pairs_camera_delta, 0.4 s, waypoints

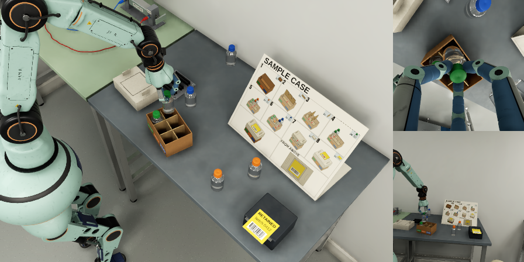R -100 -127 1398, 18 52 84, 80 42 -43, 19, tips 0 -19 146, 14 8 145, -16 9 146. Base. Camera 1217, -1 -60 -80

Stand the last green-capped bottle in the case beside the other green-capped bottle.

position x=+1 y=+22 z=+29 rotation rx=-0.2 ry=-0.4 rz=+0.3 grip=-15 thumb thumb_x=+0 thumb_y=+18 thumb_z=-9 index index_x=-15 index_y=-11 index_z=-9 middle middle_x=+19 middle_y=-17 middle_z=-13 | base forward=+0 left=+0 turn_left=+0.0
